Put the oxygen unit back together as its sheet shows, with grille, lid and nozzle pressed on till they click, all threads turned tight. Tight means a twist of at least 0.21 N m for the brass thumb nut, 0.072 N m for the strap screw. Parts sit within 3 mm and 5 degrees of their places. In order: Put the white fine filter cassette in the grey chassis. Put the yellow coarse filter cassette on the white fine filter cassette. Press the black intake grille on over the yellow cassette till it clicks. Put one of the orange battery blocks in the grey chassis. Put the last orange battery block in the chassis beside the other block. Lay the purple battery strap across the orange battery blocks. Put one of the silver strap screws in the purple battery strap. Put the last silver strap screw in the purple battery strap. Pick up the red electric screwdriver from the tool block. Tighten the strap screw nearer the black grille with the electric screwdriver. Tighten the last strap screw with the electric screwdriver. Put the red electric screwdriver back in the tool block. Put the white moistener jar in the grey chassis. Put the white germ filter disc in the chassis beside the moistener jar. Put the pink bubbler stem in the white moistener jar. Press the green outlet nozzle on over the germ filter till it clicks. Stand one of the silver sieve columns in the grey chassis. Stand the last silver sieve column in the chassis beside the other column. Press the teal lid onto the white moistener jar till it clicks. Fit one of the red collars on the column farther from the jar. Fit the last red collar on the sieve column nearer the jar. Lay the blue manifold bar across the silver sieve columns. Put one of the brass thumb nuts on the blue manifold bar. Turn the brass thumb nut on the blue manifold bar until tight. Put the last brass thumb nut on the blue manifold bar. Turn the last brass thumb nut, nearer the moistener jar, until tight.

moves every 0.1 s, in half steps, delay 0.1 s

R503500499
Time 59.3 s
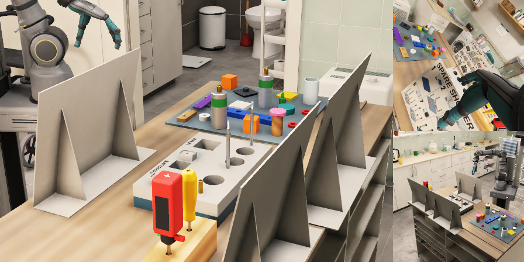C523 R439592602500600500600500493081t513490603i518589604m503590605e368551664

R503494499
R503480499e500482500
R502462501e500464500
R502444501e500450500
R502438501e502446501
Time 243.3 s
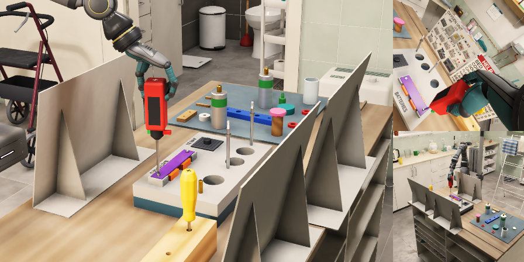C523 R480604546499600500598501481036t510515604i520563606m505563605e378536548

hold
R501508498
hold
hold
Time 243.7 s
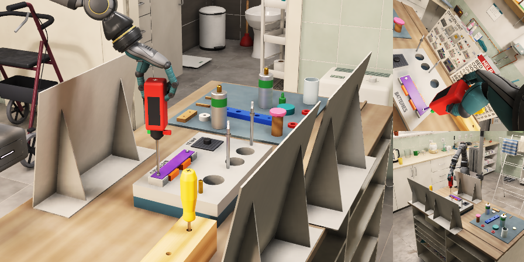C523 R480605546499600500598501481036t511515604i520563606m505563605e378536548

hold
hold
hold
hold
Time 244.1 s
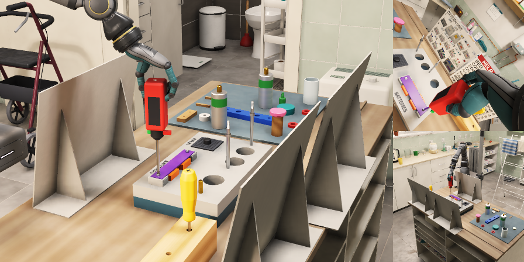C523 R480605546499600500598501481036t511515604i520563606m505563605e378536548

hold
hold
hold
hold
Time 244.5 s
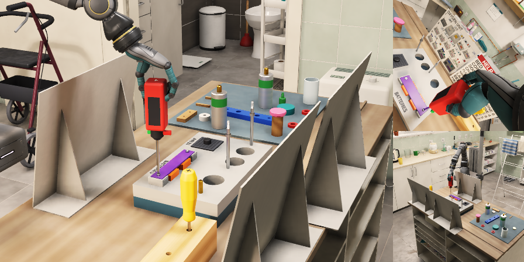C523 R480605546499600500598501481036t511515604i520563606m505563605e378536548

hold
hold
hold
hold
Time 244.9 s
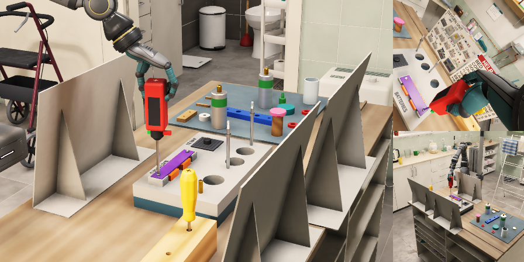C523 R480605546499600500598501481036t511515604i520563606m505563605e378536548

Rt503534489m499484495
hold
hold
hold
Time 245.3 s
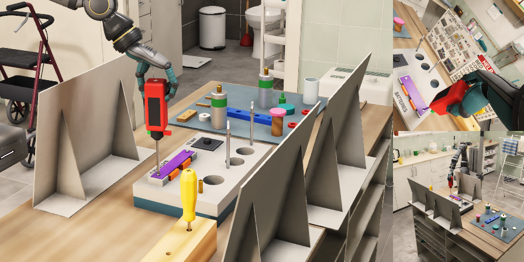C523 R480605546499600500598501481036t510515604i520562606m505563605e378536548

hold
R498506499
hold
hold
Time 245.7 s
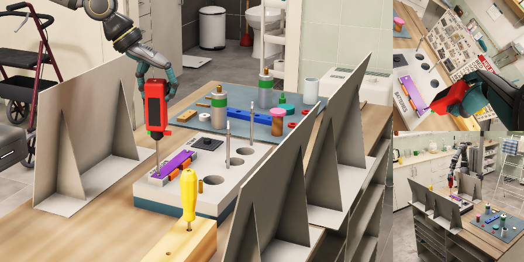C523 R480605546499600500598501481036t510515604i520562605m505563605e378536548

R499506497
hold
hold
hold
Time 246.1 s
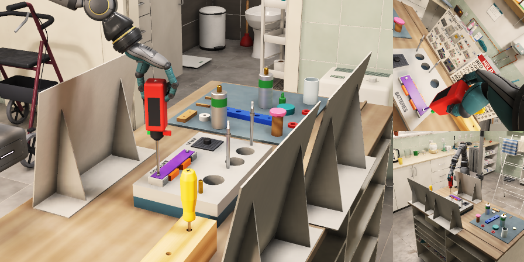C523 R480605546499600500598501481036t510515604i520562605m505563605e378536548

hold
hold
hold
hold
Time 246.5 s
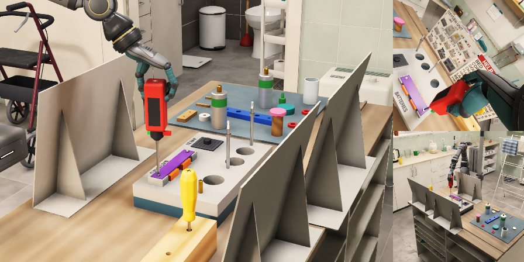C523 R480605546499600500598501481036t510515604i520562605m505563605e378536548

hold
hold
Rt506534489
hold
